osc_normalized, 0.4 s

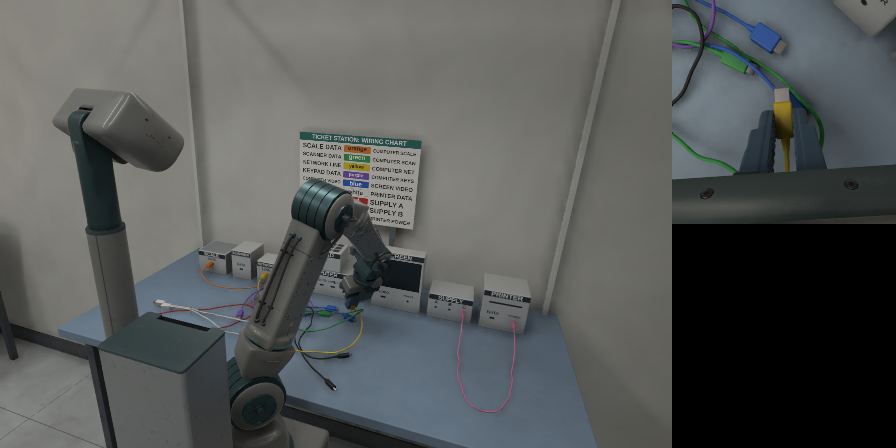R 533 -62 70, 29 34 -90, 75 -66 -1, 14. Base. Camera -502 -355 701, 89 30 -33, 33 -94 3

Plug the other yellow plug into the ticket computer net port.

[0.431, 0.419, 0.162, -0.222, 0.265, -0.495, 1.00, 0.000, 0.000, 0.000]
